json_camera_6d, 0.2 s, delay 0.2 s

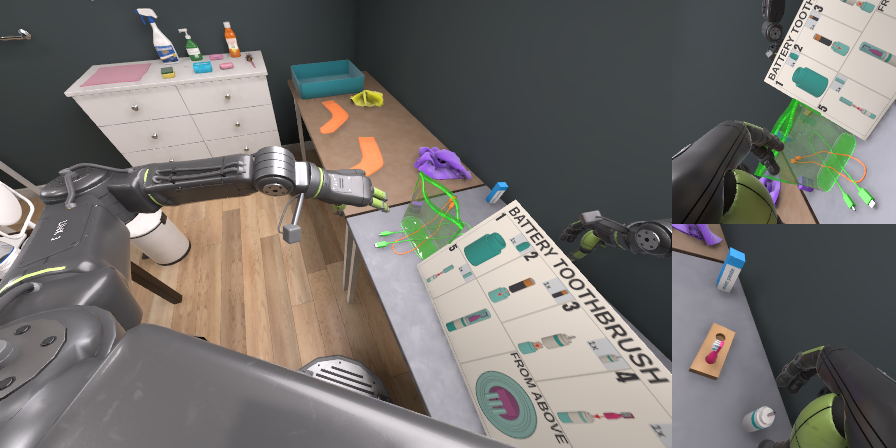R 634 64 610, 0 61 79, 49 -69 53, 56, tips 15 12 125, 24 82 126, 6 83 125, -10 40 66, -21 39 60. L 59 -32 514, 30 26 92, -95 11 28, 77, tips 16 4 124, 20 -101 125, 5 -76 123, -10 -40 66, -21 -39 59. Base. Camera 620, 0 -62 -79
{"right": {"position": [0.634, 0.064, 0.610], "rotation": [-0.872, -0.387, 0.299, 0.489, -0.692, 0.531], "gripper": 0.056, "thumb": [0.015, 0.012, 0.125], "index": [0.024, 0.082, 0.126], "middle": [0.006, 0.083, 0.125], "ring": [-0.010, 0.040, 0.066], "little": [-0.021, 0.039, 0.060]}, "left": {"position": [0.059, -0.032, 0.514], "rotation": [0.028, 0.960, -0.277, -0.952, 0.110, 0.284], "gripper": 0.077, "thumb": [0.016, 0.004, 0.124], "index": [0.020, -0.101, 0.125], "middle": [0.005, -0.076, 0.123], "ring": [-0.010, -0.040, 0.066], "little": [-0.021, -0.039, 0.059]}, "base": [0.000, 0.000, 0.000]}

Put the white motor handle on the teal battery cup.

{"right": {"position": [0.634, 0.064, 0.610], "rotation": [-0.872, -0.387, 0.299, 0.489, -0.692, 0.531], "gripper": 0.055, "thumb": [0.015, 0.011, 0.125], "index": [0.024, 0.082, 0.126], "middle": [0.006, 0.083, 0.125], "ring": [-0.010, 0.041, 0.066], "little": [-0.021, 0.039, 0.060]}, "left": {"position": [0.059, -0.032, 0.514], "rotation": [0.028, 0.960, -0.278, -0.952, 0.110, 0.284], "gripper": 0.096, "thumb": [0.016, 0.012, 0.123], "index": [0.024, -0.105, 0.124], "middle": [0.006, -0.107, 0.125], "ring": [-0.010, -0.040, 0.066], "little": [-0.021, -0.039, 0.059]}, "base": [0.000, 0.000, 0.000]}
